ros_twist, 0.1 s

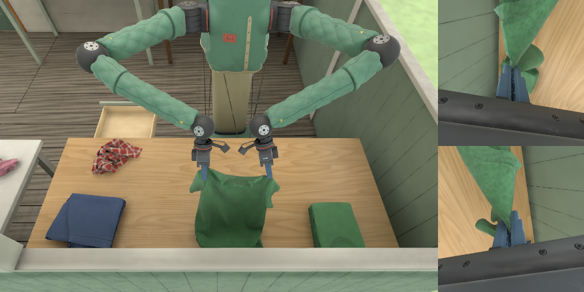R 859 -165 1159, 48 0 -88, 88 -1 48, 3. L 860 90 1167, 49 23 -84, -87 13 -47, 2. Base. Camera 1387 -121 2116, -57 1 -82, 2 100 1

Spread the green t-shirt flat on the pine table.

right_twist: {linear: {x: -0.152, y: 0.001, z: -0.118}, angular: {x: 0.00, y: -0.11, z: 0.05}}
right_gripper: {position: 0.003}
left_twist: {linear: {x: -0.153, y: -0.006, z: -0.116}, angular: {x: -0.09, y: -0.10, z: 0.06}}
left_gripper: {position: 0.004}
cmd_vel: {linear: {x: 0.000, y: 0.000}, angular: {z: 0.00}}
